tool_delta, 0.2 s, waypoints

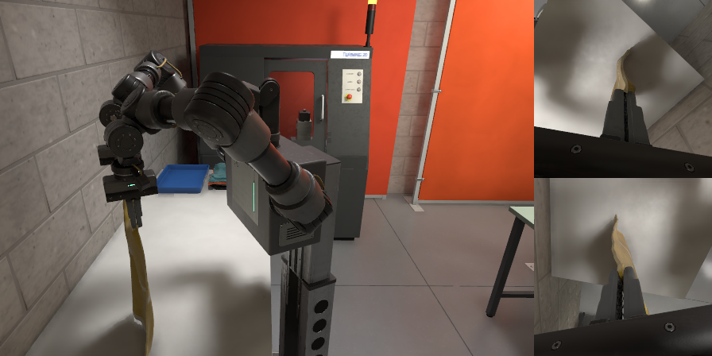R -419 433 976, 0 100 0, 90 0 43, 4. L -309 433 752, 0 100 0, -90 0 -43, 1. Base. Camera 934, 0 39 92, 100 -1 0

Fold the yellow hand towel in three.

R500500475500500500497 L500500474500500500499 B500500500
